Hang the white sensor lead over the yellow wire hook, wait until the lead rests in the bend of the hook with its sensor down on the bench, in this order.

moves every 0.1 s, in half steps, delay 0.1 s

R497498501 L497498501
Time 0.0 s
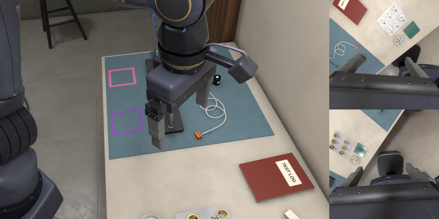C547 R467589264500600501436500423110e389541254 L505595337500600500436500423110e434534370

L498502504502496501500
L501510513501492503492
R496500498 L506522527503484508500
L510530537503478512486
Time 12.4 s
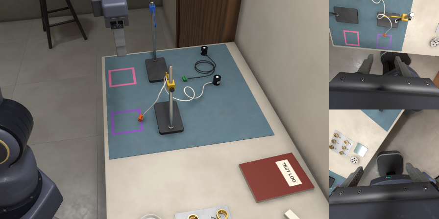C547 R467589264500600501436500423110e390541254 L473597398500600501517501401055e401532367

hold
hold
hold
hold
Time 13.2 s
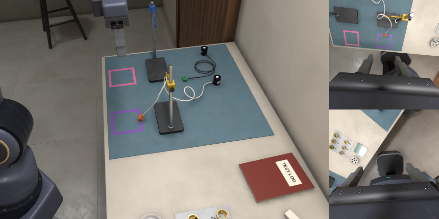C547 R467589264500600501436500423110e390541254 L473598398500600501517501401055e401532367

hold
hold
hold
hold
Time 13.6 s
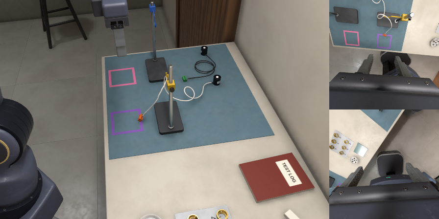C547 R467589264500600501436500423110e390541254 L473598398500600501517501401055e401532367

hold
hold
hold
hold
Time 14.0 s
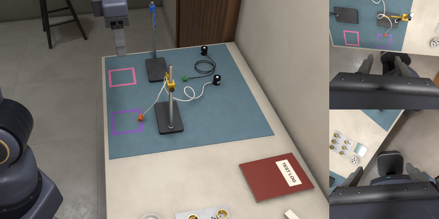C547 R467589264500600501436500423110e390541254 L473598398500600501517501401055e401532367

hold
hold
hold
hold
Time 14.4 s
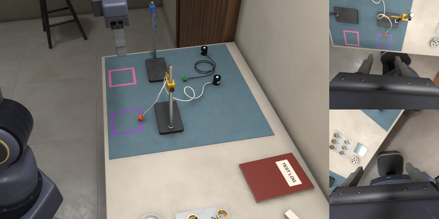C547 R467589264500600501436500423110e390541254 L473598398500600501517501401055e401532367

hold
hold
hold
hold
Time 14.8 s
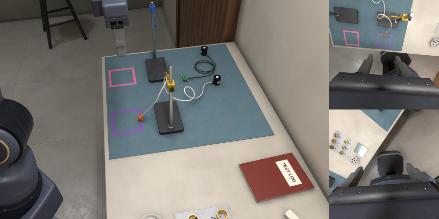C547 R467589264500600501436500423110e390541254 L473598398500600501517501401055e401532367

done
